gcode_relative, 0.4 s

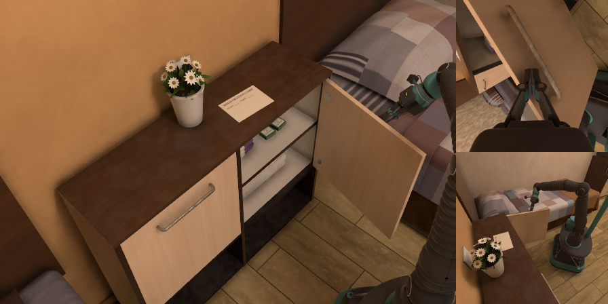R 108 -489 210, 64 -8 -76, -76 9 -65, 0. Camera 549 559 1263, 4 -66 -75, -100 1 -5

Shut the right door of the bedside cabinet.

G91 G1 X62.6 Y29.2 Z-0.9 A0.4 B0.2 C-7.9 S0.0
